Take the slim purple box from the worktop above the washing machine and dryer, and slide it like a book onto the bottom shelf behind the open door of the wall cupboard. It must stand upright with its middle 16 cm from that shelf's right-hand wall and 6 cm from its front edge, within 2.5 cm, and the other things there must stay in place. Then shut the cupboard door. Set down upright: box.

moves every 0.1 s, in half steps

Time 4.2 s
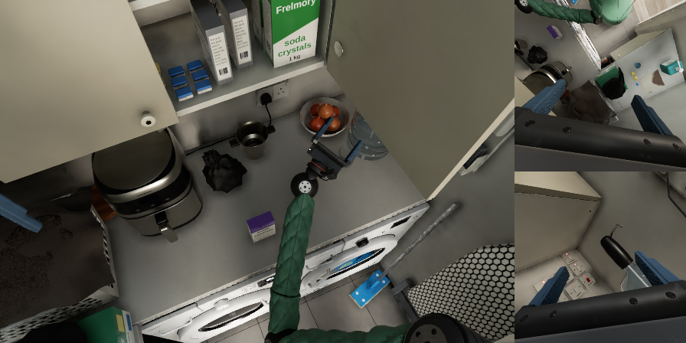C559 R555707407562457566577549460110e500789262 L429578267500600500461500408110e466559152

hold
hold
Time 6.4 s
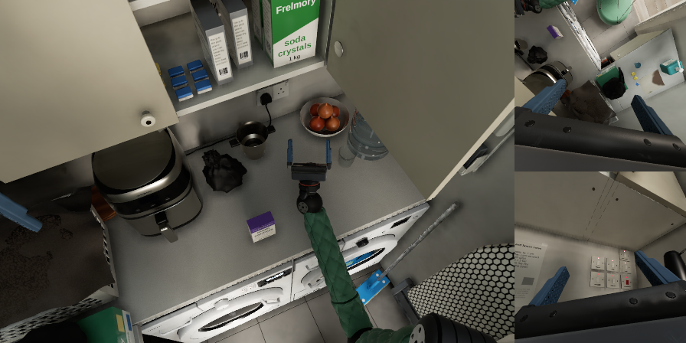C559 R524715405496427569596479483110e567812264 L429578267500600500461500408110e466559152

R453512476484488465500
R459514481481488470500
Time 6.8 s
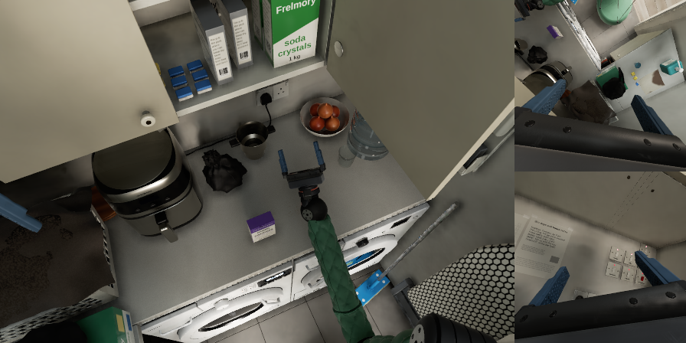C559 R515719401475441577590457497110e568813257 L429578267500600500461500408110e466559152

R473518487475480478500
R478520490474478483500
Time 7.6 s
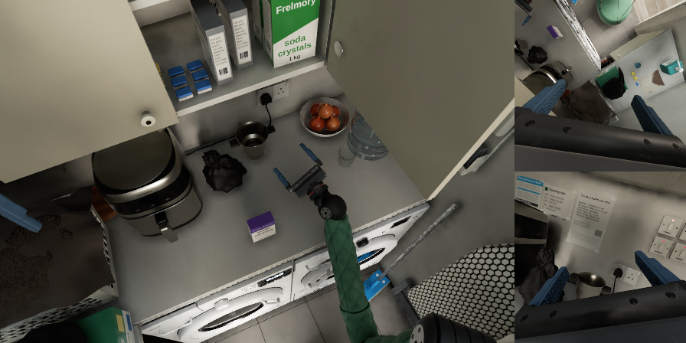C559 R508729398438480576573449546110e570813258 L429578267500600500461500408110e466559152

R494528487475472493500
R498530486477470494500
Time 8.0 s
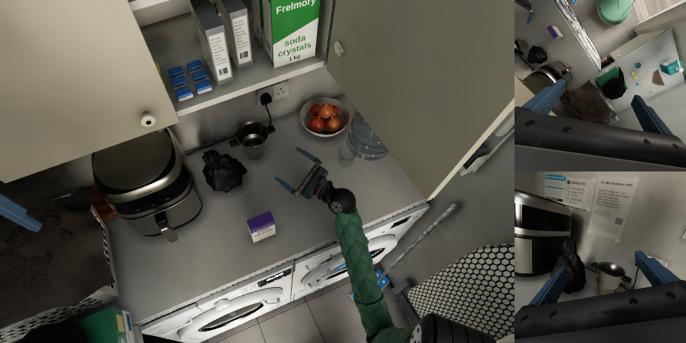C559 R507735396422495562558456569110e583813265 L429578267500600500461500408110e466559152

R500530479478468496500
R500532477478468496500
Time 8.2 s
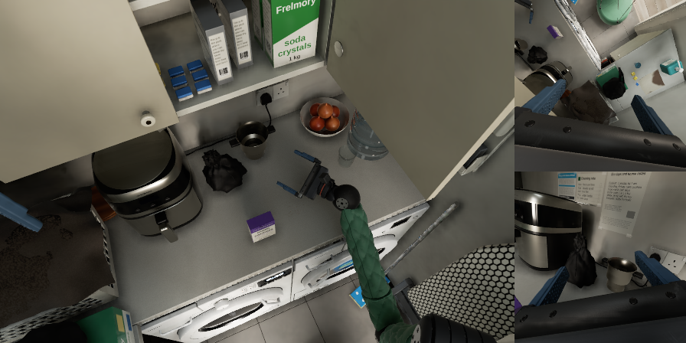C559 R507739394415501553549461578110e591811269 L429578268500600500461500408110e466559152

R499534475478466496500
R501536475480466497500
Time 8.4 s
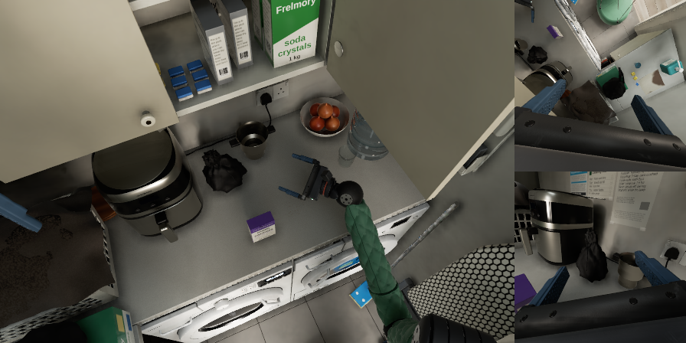C559 R507742391410506542538468586110e598810273 L429578267500600500461500408110e466559152

R502536472480466497500
R501536468482466497500
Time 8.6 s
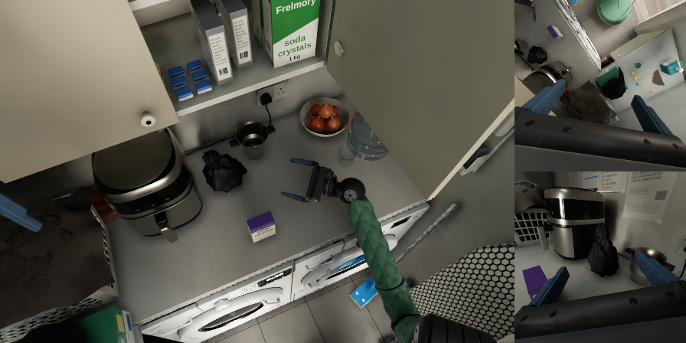C559 R507745389406508533530472591110e604808275 L429578268500600500461500408110e466559152

R501538466483466499500
R502540464483464499500
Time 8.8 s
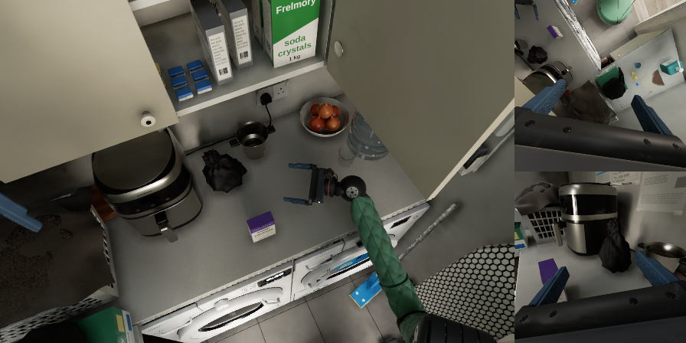C559 R507751385402511518515480597110e609807277 L429578267500600500461500408110e466559152

R501540462483464499500
R502540458485464498500
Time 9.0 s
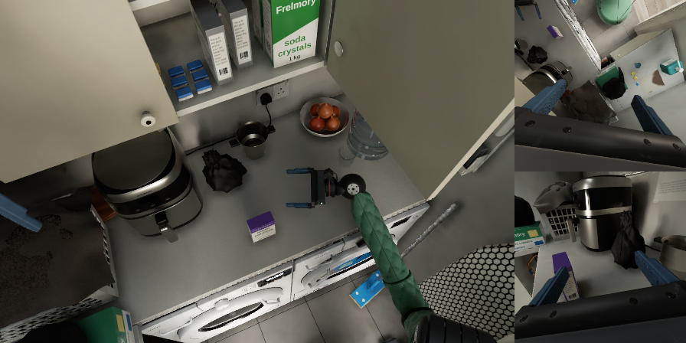C559 R507755381401512504502486599110e613805279 L429578267500600500461500408110e466559152

R504542455485464498500
R502544451485464498500
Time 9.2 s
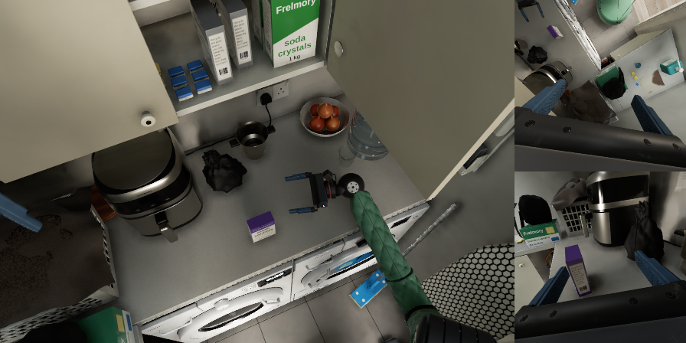C559 R507758378401512494492490599110e616804281 L429578268500600500461500408110e466559152

R500546450487464500500
R501548446487464500500
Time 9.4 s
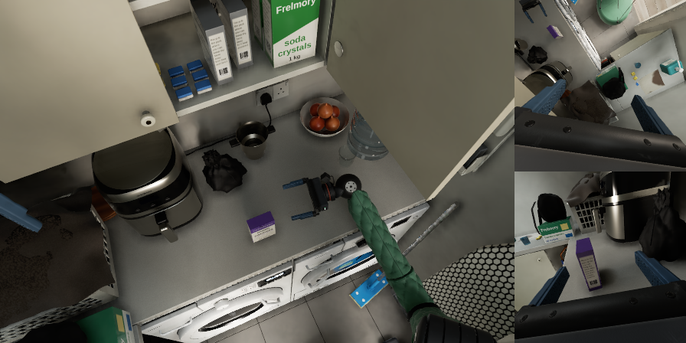C559 R507764371403512477476496597110e618803282 L429578267500600500461500408110e466559152

R501546446489464499500
R502528464494478500500
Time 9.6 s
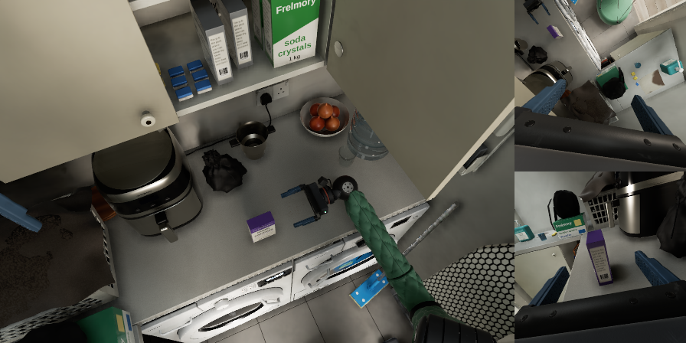C559 R507769366407511465465500594110e619803283 L429578267500600500461500408110e466559152

R502510485
R501500496500498500500
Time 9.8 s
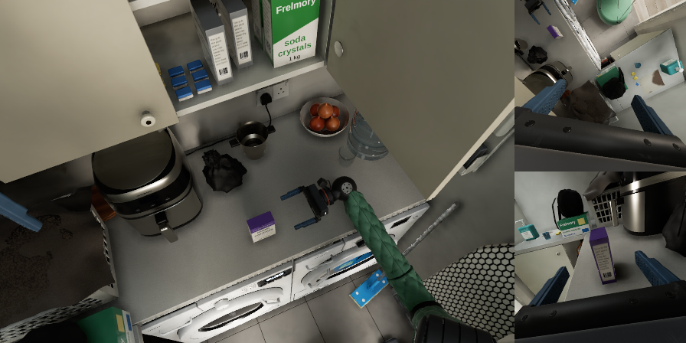C559 R507770366407511464464500593110e620802283 L429578268500600500461500408110e466559152

hold
R495500497
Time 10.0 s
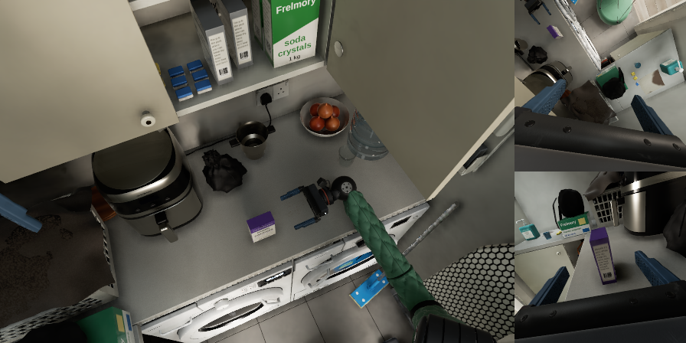C559 R507769366407511464463500593110e620802283 L429578267500600500461500408110e466559152

R465508487e473508502
R431514478500500500469e456514500
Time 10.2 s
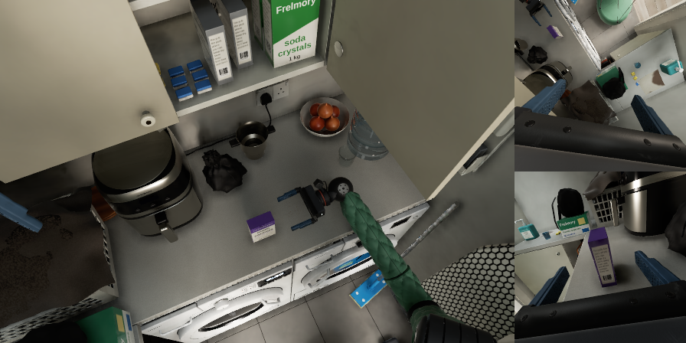C559 R502771364408510463463500593110e618803283 L429578267500600500461500408110e466559152

R421516471e452514501
R433514472500498500460e462510499
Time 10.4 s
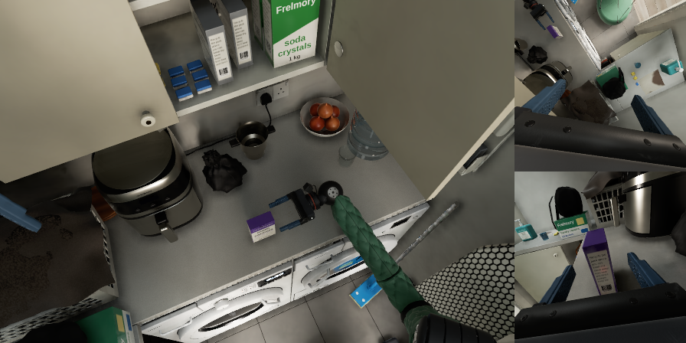C559 R494772362408511463463500593076e613804283 L429578268500600500461500408110e466559152

R452508477500498500473e471508500
R470502484e480504502
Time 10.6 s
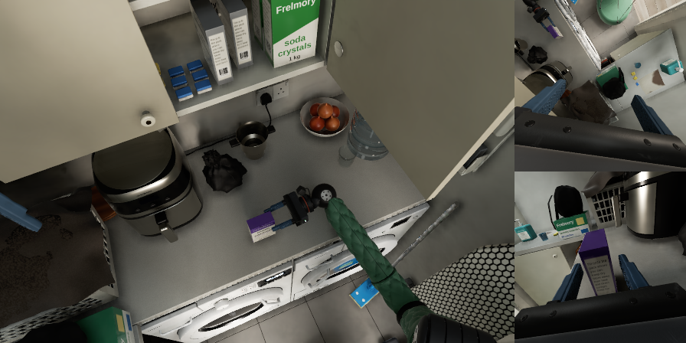C559 R489773360408510462462500593060e610805283 L429578268500600500461500408110e466559152

R487498491
R496498495
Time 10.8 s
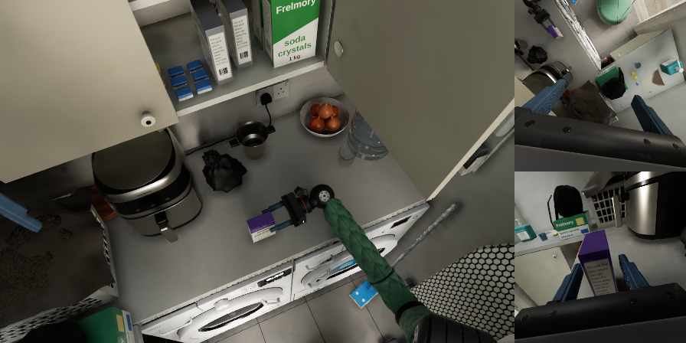C559 R488773359408510462462500593060e609806283 L429578267500600500461500408110e466559152

hold
R501500498500500500475
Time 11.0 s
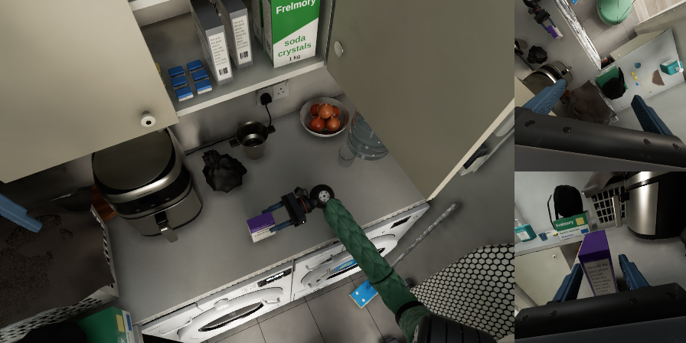C559 R488773359408511462462500593050e609806283 L429578267500600500461500408110e466559152

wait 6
R501500498
hold
R499502498
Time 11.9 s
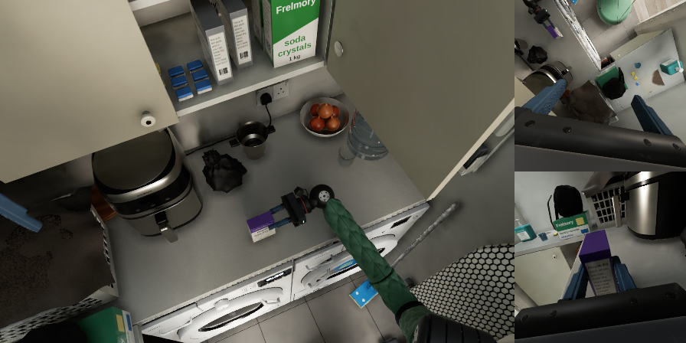C559 R488773359408510462462500593039e609806283 L429578267500600500461500408110e466559152

hold
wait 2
R486464494501508498500
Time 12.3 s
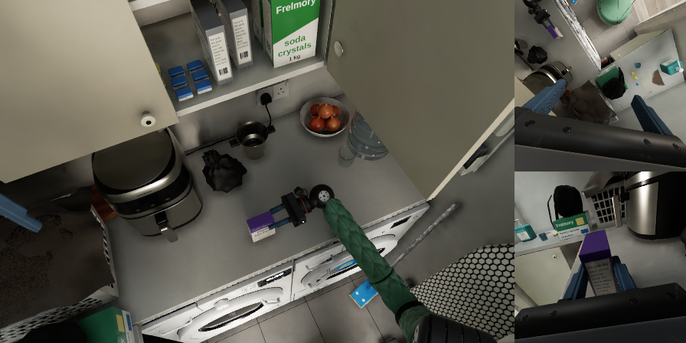C559 R488773359408510462462500593039e609806283 L429578267500600500461500408110e466559152

R469426492502518493500
R455408495504528493500e477502513
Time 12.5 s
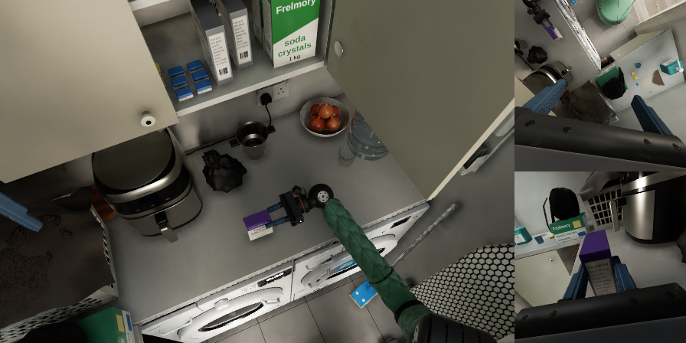C559 R484766359406513468468501595039e608805285 L429578268500600500461500408110e466559152

R448410494506534492500e463506509
R445406497507536494500e452506514
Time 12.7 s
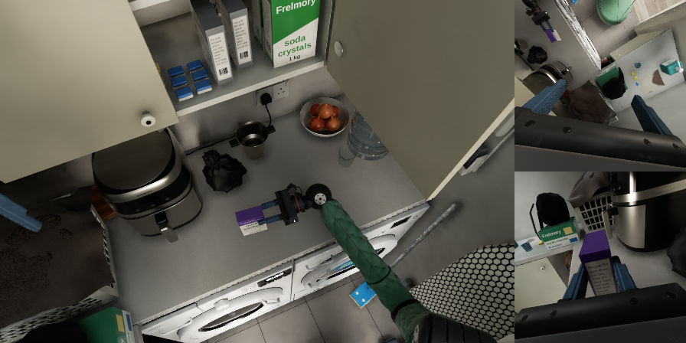C559 R479756358404517480479500598039e605806286 L429578267500600500461500408110e466559152

R449404503507538496500e446504522
R452400508510538497500e433504526
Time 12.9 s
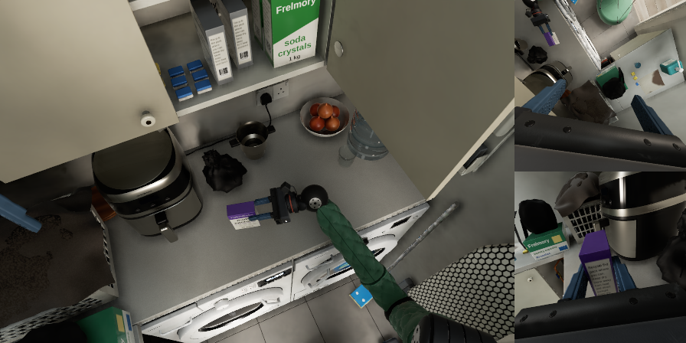C559 R473746359402519493493497600039e599806288 L429578267500600500461500408110e466559152

R457400509510536497500e419502530
R461398509508536498500
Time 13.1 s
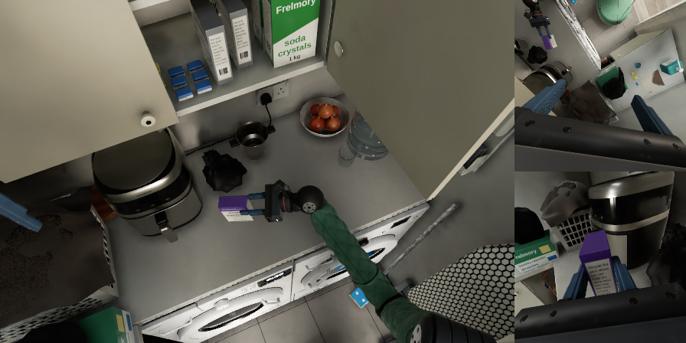C559 R468736360402520507506494600039e591806291 L429578268500600500461500408110e466559152

R465394510508538498500
R469394509508536500500
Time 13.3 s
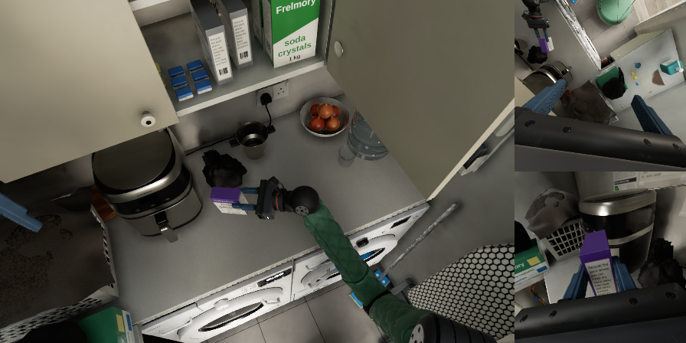C559 R464725362404521521519491598039e581806295 L429578267500600500461500408110e466559152

R471392508506536500500
R474394505504538501500
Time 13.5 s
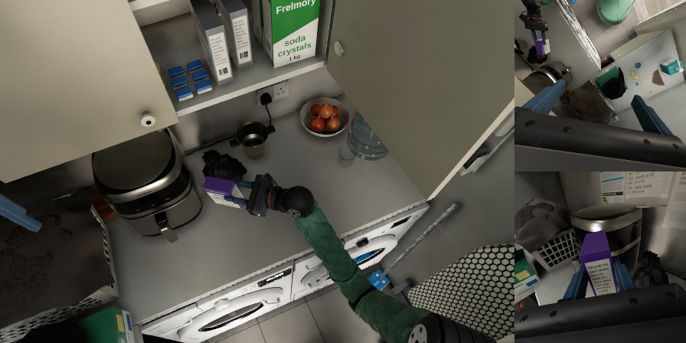C559 R461714363408520533532489594039e568805298 L429578267500600500461500408110e466559152

R480390502502538499500e366468535
R487392498500538500500e350460523
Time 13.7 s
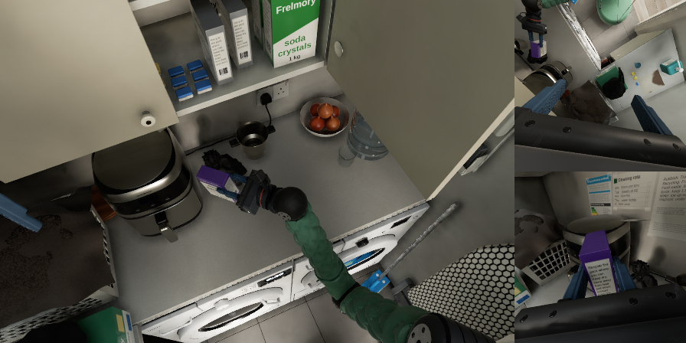C559 R459703364413520546544488589039e554802301 L429578268500600500461500408110e466559152

R492392494498538499500e323452500
R499398488495538497500e311442482
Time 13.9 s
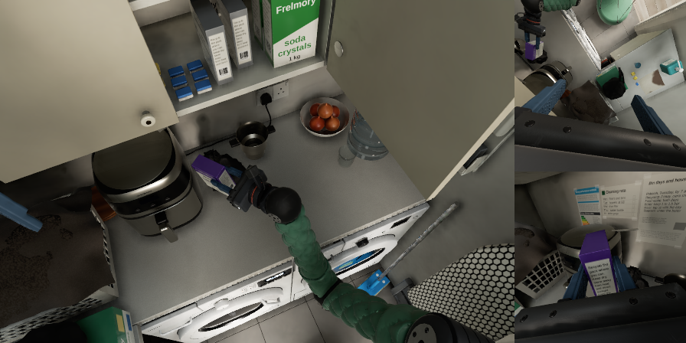C559 R458692364421521557556489582039e537797302 L429578268500600500461500408110e466559152

R505396482493538498500e305424467
R517400478489538497500e301410448
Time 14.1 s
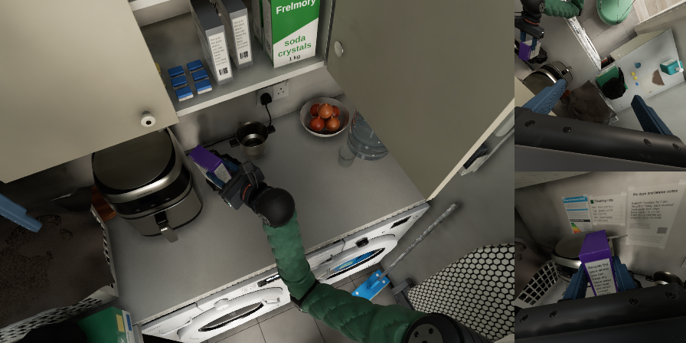C559 R458683363427522565564490576039e516789300 L429578267500600500461500408110e466559152

R527402478487536498500e306392434
R539404478488532495500e320380432
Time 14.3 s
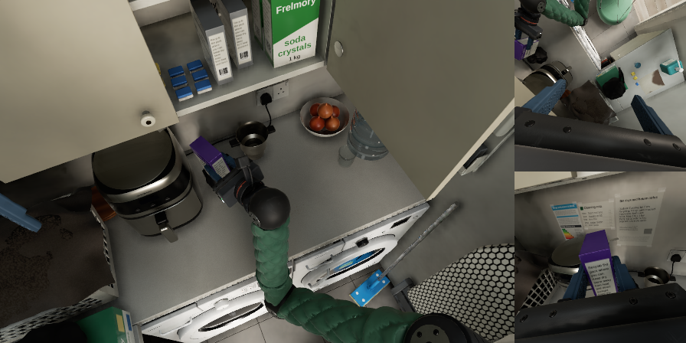C559 R461670360439527574576494565039e496778293 L429578267500600500461500408110e466559152

R550406479490530495500e341372434
R561408488493526498500e366370441
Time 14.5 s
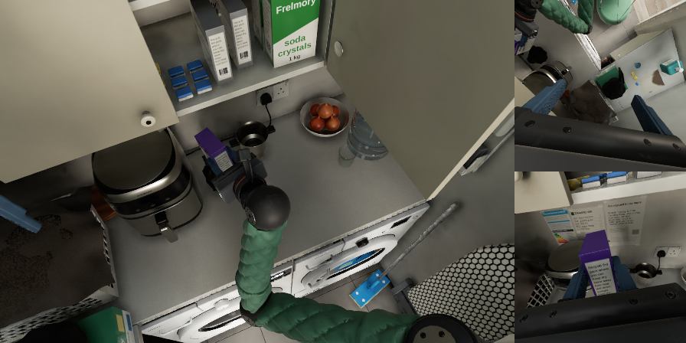C559 R466661358447531579582495557039e479765287 L429578267500600500461500408110e466559152

R568408497498522499500e381364443
R571414508502518499500e411378466
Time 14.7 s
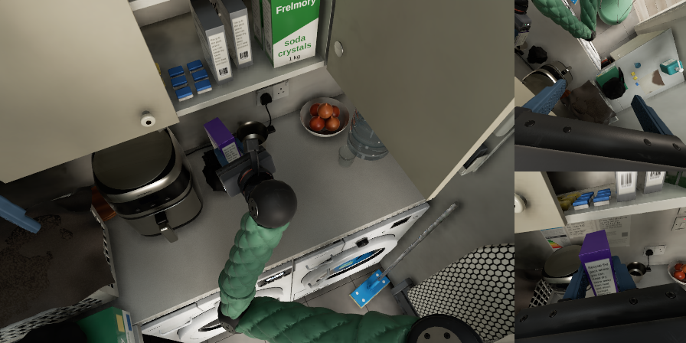C559 R473651358454532583586496550039e466750282 L429578267500600500461500408110e466559152

R576414517505516503500e427382480
R576420526508512506500e456402515
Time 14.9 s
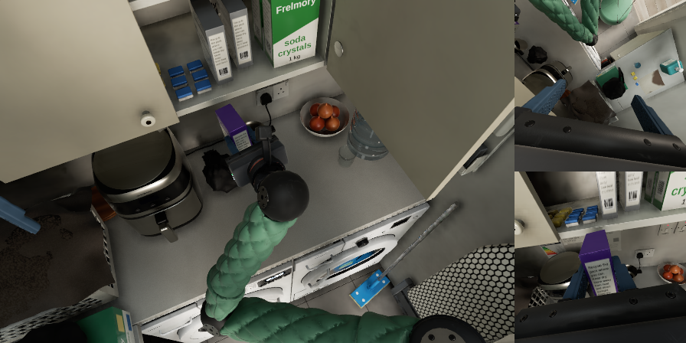C559 R481642360458530586589496545039e458736280 L429578267500600500461500408110e466559152

R575422530512510507500e477418542
R578420538515508508500e475410534
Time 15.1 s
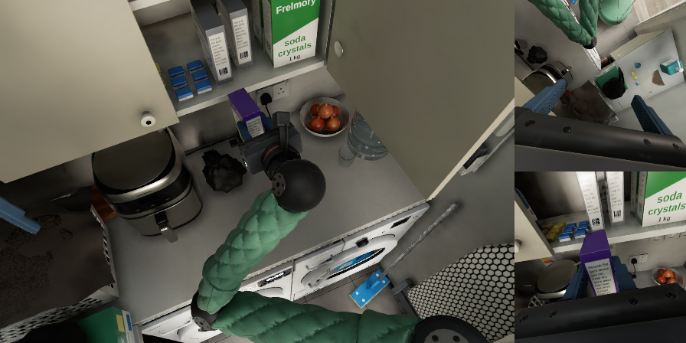C559 R488633363461526588591497541039e455727285 L429578267500600500461500408110e466559152

R574424541515506510500e478412531
R574424541518506511500e494426552
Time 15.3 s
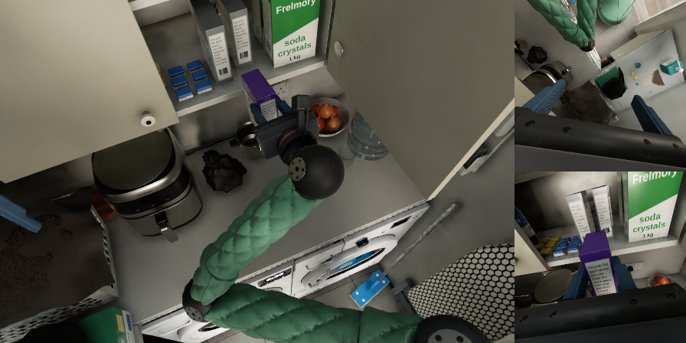C559 R496625367462520590592498540039e452716288 L429578267500600500461500408110e466559152

R570428540518506511500e506442563
R545454526
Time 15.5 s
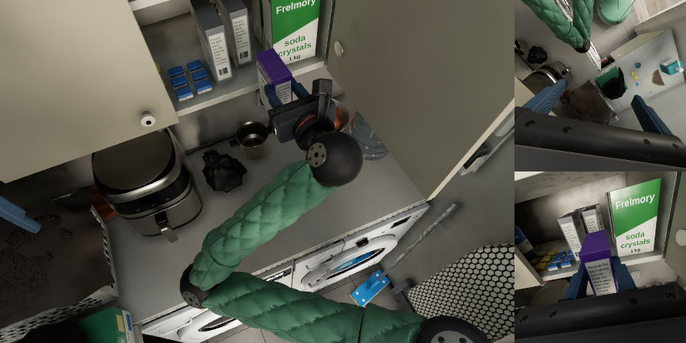C559 R502619370463514592593499538039e452709295 L429578267500600500461500408110e466559152

R519482509505500503500
R503498497
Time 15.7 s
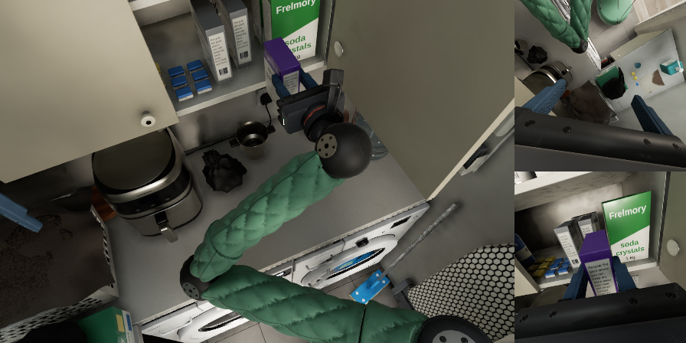C559 R506616373463511592593500538039e452706297 L429578267500600500461500408110e466559152

L500500494
hold
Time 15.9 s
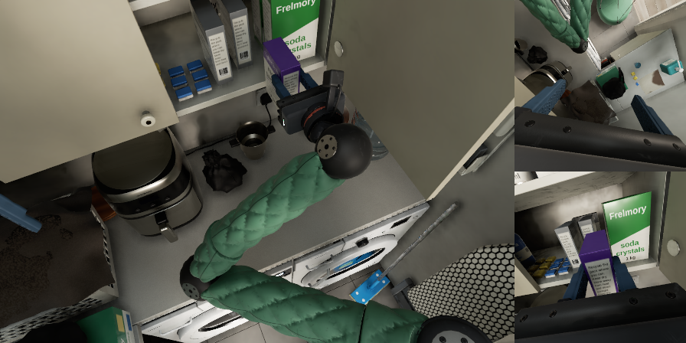C559 R505616373463511592593500538039e452707297 L429578267500600500461500408110e466559152

hold
R491502532501506502500
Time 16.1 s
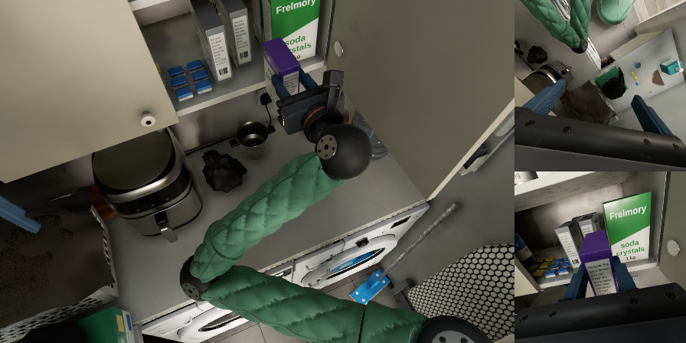C559 R505616373463511592593500537039e452707297 L429578267500600500461500408110e466559152

R475504566501510502500e512540507 L503500497
R466506583502510501500e518540513
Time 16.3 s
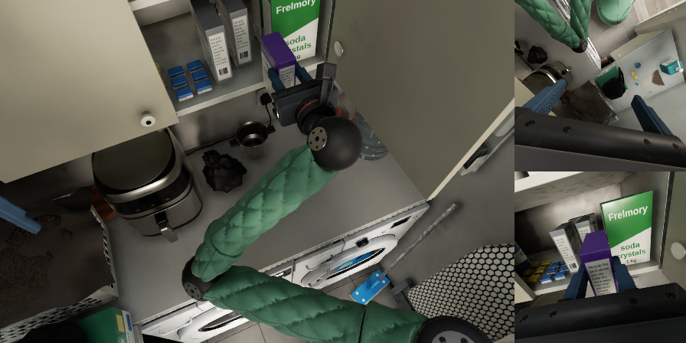C559 R503616380466510593594500534039e454710298 L429578267500600500461500408110e466559152

R471504577e515530516
R484502561500502500500e512514519
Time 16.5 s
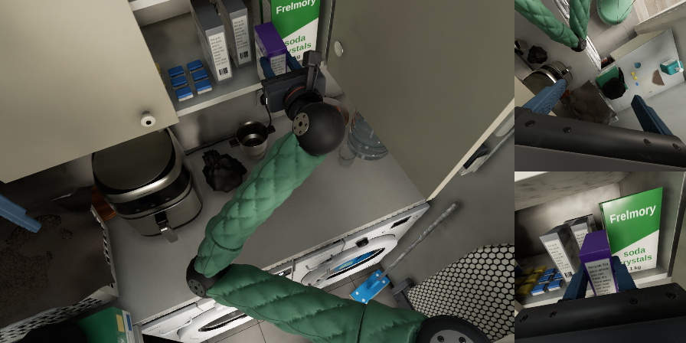C559 R499617389468510594595500532039e455713300 L429578267500600500461500408110e466559152

R497500547500502500500
R498500542
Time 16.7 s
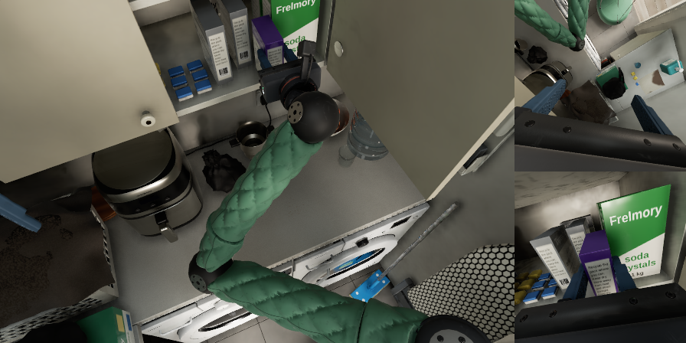C559 R498617394468510594595500532039e456713303 L429578267500600500461500408110e466559152

R490502543
R487504533500496500500
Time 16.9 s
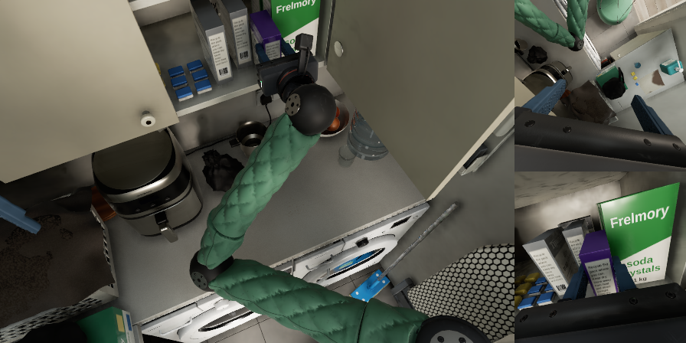C559 R497617399468510594595500532039e457713304 L429578267500600500461500408110e466559152

R489504518500492500500
R493504504502492499500
